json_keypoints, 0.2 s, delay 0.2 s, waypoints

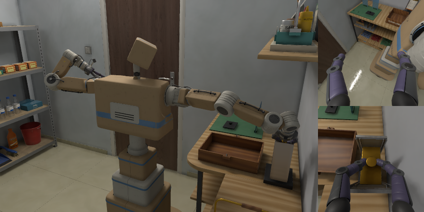R 74 -800 986, 70 1 -71, 1 -100 0, 18, tips 0 -17 145, 0 18 146. L 165 364 1157, 36 -72 -60, -86 -50 7, 126, tips 0 75 146, 0 -74 147. Base. Camera -1180 -773 1554, 84 44 -33, 46 -89 -1
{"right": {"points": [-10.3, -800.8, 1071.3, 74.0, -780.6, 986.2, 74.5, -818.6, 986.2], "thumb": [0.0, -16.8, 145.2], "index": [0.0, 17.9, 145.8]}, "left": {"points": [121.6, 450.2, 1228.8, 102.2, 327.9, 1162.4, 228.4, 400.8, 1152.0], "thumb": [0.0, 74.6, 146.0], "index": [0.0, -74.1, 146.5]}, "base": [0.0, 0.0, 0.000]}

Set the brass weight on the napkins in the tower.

{"right": {"points": [-10.8, -799.7, 1071.6, 73.5, -778.7, 986.5, 74.1, -818.5, 986.5], "thumb": [0.0, -19.0, 145.2], "index": [0.0, 20.0, 145.8]}, "left": {"points": [122.4, 451.0, 1228.3, 103.0, 328.6, 1162.1, 229.1, 401.5, 1151.6]}, "base": [-0.6, -0.3, 0.000]}
